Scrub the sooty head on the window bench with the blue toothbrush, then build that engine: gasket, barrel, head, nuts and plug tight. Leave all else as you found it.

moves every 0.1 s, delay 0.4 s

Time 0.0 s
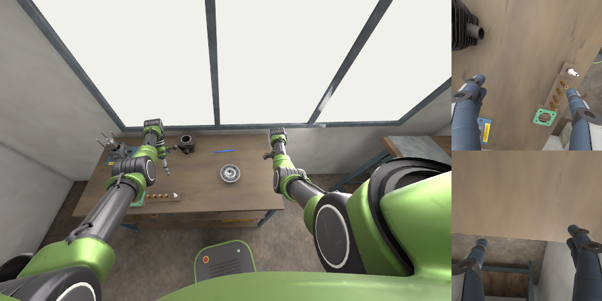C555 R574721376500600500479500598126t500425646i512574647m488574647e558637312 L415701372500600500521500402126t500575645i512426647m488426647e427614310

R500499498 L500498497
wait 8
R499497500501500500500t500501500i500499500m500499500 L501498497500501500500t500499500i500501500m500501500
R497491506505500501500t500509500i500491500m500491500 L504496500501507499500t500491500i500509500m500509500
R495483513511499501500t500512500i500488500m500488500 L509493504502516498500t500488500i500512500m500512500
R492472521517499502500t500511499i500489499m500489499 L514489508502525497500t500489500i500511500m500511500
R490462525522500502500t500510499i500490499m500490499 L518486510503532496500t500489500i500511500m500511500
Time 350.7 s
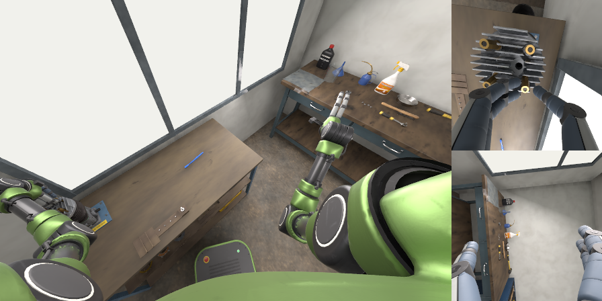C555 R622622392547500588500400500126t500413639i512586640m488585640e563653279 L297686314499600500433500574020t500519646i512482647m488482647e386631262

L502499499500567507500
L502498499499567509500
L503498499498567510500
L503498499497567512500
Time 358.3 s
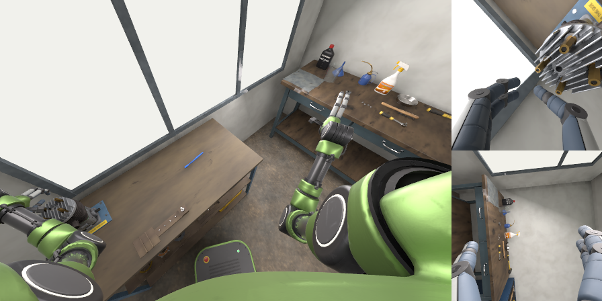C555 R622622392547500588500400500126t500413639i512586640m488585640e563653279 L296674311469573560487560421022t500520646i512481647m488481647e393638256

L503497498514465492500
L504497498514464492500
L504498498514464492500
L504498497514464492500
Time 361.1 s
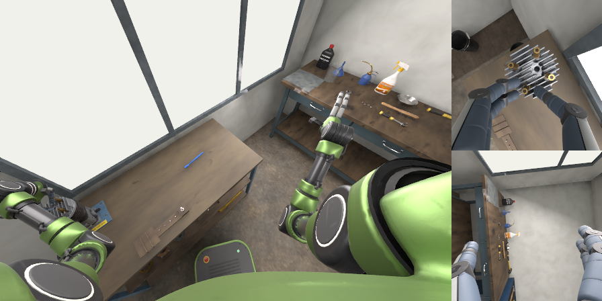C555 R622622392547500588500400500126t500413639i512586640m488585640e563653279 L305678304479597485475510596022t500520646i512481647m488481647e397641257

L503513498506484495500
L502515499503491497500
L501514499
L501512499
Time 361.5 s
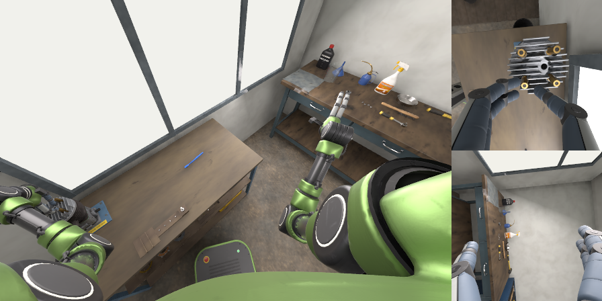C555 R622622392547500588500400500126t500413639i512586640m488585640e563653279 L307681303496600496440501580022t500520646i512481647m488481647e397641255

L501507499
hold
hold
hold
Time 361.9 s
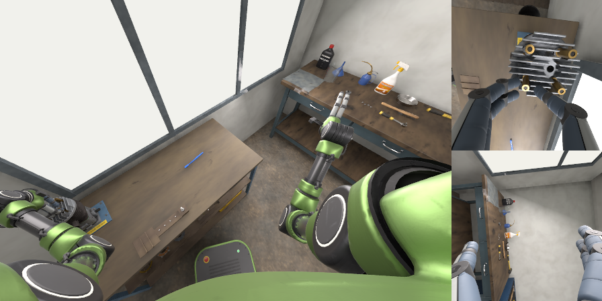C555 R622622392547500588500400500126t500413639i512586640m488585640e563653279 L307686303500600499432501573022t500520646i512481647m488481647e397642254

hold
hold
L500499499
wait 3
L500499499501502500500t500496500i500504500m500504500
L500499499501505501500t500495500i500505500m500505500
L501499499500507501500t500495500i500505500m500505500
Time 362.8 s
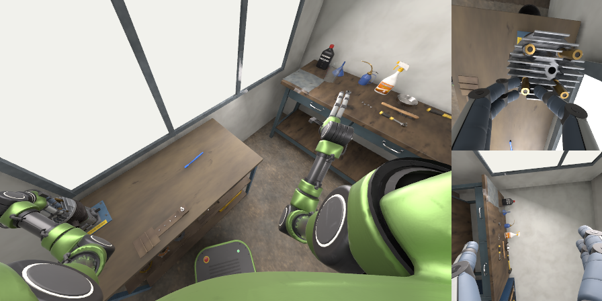C555 R622622392547500588500400500126t500413639i512586640m488585640e563653279 L307688303500600499432500573022t500520646i512481647m488481647e397642254

L501499500500511501500t500495500i500505500m500505500
L502499499500522501500t500495500i500505500m500505500
L502499499500536501500t500495500i500505500m500505500
L502499499500550502500t500495500i500506500m500501500
L502499499500558504500t500500499i500503500
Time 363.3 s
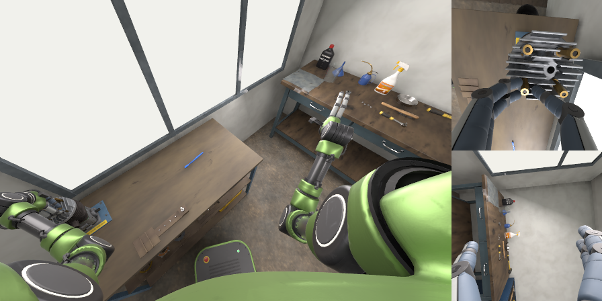C555 R622622392547500588500400500126t500413639i512586640m488585640e563653279 L307688303499600500436500577012t500515646i512486647m488486647e397642254

L502499499499563506500t500491496i500507497m500506498
L503499499499564508500t500483491i500512493m500513494
L503498498497565511500t500477488i500516492m500517492
L503498498496564513500i500513494
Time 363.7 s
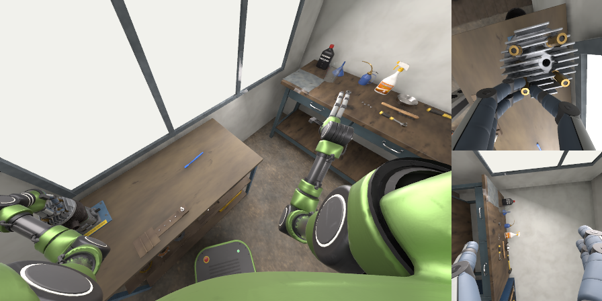C555 R622622392547500588500400500126t500413639i512586640m488585640e562653279 L307688303497600500476500597006t500512647i512490648m488489647e392639254

L503498497493564516500
L503498497492560517500i500513493
L502498498494542513500
L500497499497522507500t500481490i500516492
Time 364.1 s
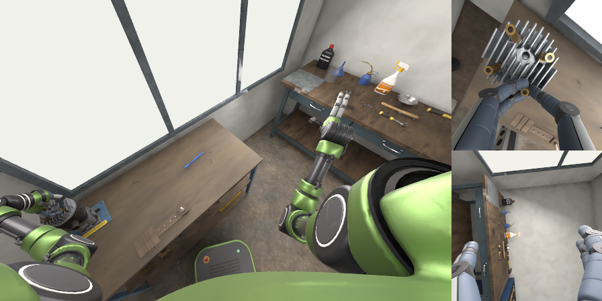C555 R622622392547500588500400500126t500413639i512586640m488585640e563653279 L308688303487599503551504586000t500510645i512494645m488492646e387634255

L499497499i500518491m500513494
hold
hold
L498497499501496500500t500485493i500515493m500509496
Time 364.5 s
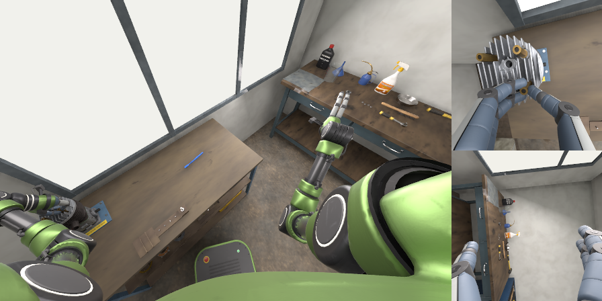C555 R622622392547500588500400500126t500413639i512586640m488585640e562653279 L309688303474596508590522537000t500509644i512491647m488493645e387634257

L498497499502489498500t500495498i500505498m500503499
L497494500504475494500t500501500i500499500m500499500
L497492500506462490500t500502500i500498500m500498500
L497493500507449487500t500503500i500496500m500497500
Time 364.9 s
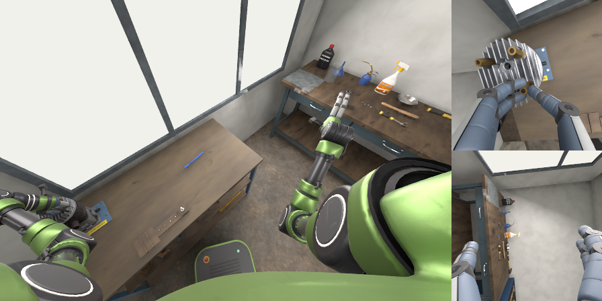C555 R622622392547500588500400500126t500413639i512586640m488585640e563653279 L309688303474596508591522536000t500509644i512491647m488493645e387634258

L497497500507441486500t500503500i500495500m500496500
L498500500505437487500t500506500i500493500m500492500
L499501500504436489500t500507500m500492500
L500501500503436492500t500504500
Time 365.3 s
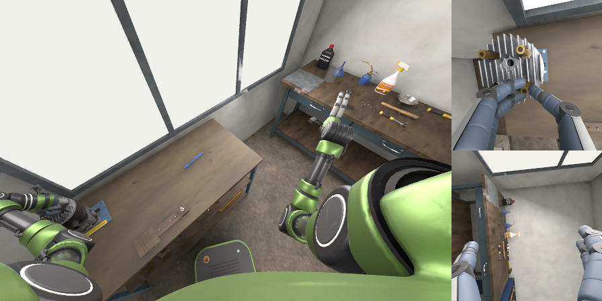C555 R622622392547500588500400500126t500413639i512586640m488585640e563653279 L308687303481598505576512564006t500513645i512489647m488491646e386633256

L501501500502436494500m500498501
L501500500501436496500
L500500500501439497500t500499500
L500500500501457499500
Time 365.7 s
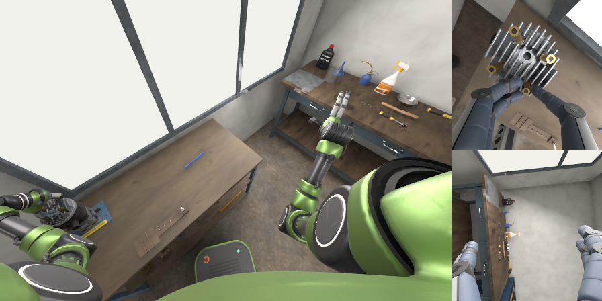C555 R622622392547500588500400500126t500413639i512586640m488585640e563653279 L307687303494600501512500599019t500519645i512483647m488483646e390637254

hold
hold
hold
hold
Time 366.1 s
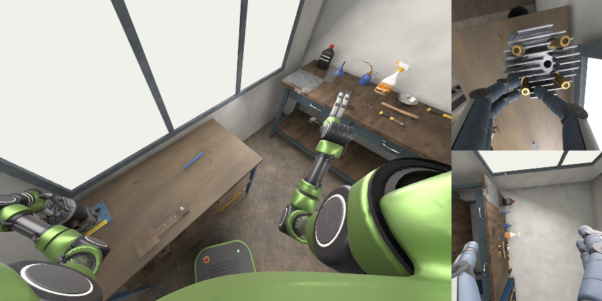C555 R622622392547500588500400500126t500413639i512586640m488585640e562653279 L307687303500600500441500580020t500520645i512482647m488482647e396641254

hold
hold
L501499499500502500500t500496501i500506500m500506500
L501499499500504500500
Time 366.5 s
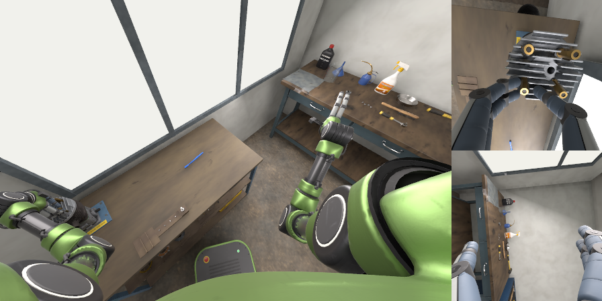C555 R622622392547500588500400500126t500413639i512586640m488585640e563653279 L307688303500600500432500573020t500519645i512482647m488482647e397642254

L501499499500507500500t500495500i500506499m500506499
L501499499500510501500t500494500i500506500m500506500
L501499499500522501500t500494500i500506500m500506500
L502499499500536501500t500495500i500501500m500500499
L502499499500550502500t500495498i500504498m500504498
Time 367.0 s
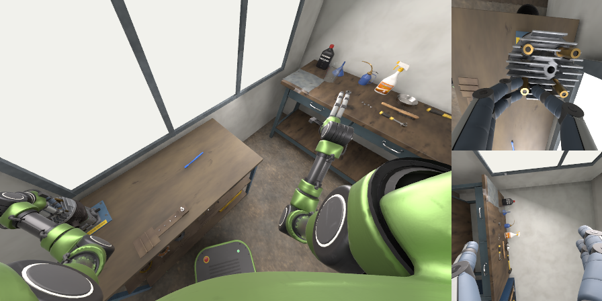C555 R622622392547500588500400500126t500413639i512586640m488585640e562653279 L307688303500600500435500576011t500515646i512487647m488487647e397642254

L502500499500558504500t500487493i500510495m500510495
L502499499500563507500t500480488i500516492m500515493
L503498498499564509500t500480488m500515493
L503498498497565511500
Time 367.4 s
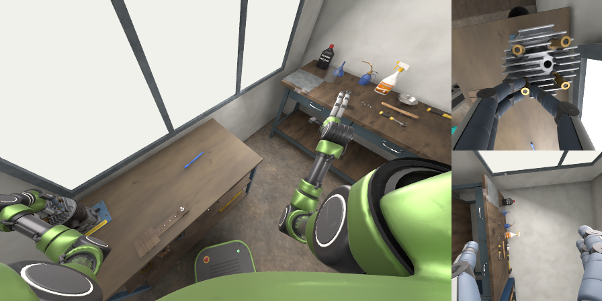C555 R622622392547500588500400500126t500413639i512586640m488585640e562653279 L307688303498600500468500595005t500512646i512489647m488490646e394640254

L502498497495565513500i500516493
L502498497493564516500t500481490
L501498497492560517500m500508496
L500497498494542513500
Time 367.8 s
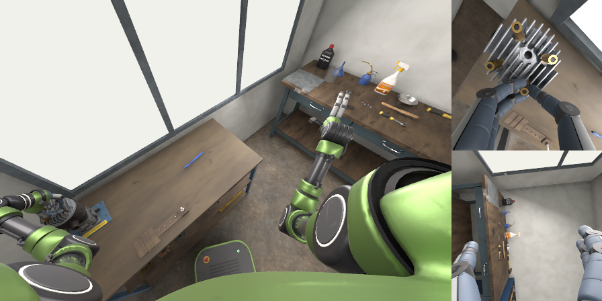C555 R622622392547500588500400500126t500413639i512586640m488585640e563653279 L308688303489599502542503591000t500509644i512491646m488496644e388635254

L499497499496522507500
L498497499
Lt500483491i500519490m500503498
hold
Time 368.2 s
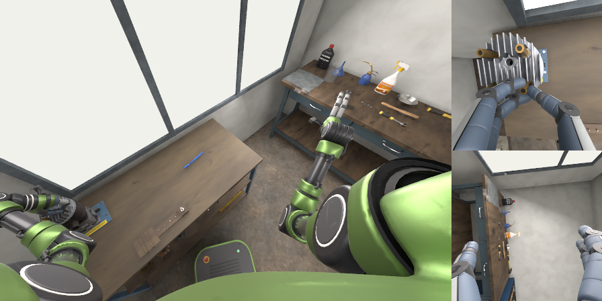C555 R622622392547500588500400500126t500413639i512586640m488585640e562653279 L309688303474596508589520542000t500508643i512489647m488501642e387634257

L498497499500499501500t500487494i500515493m500502499
L497497499501496500500t500495498i500505498m500501500
L497496499502489498500t500501500i500499500m500499500
L496494500504476493500t500502500i500498500m500498500
L496492500505462489500t500503500i500497500m500496500
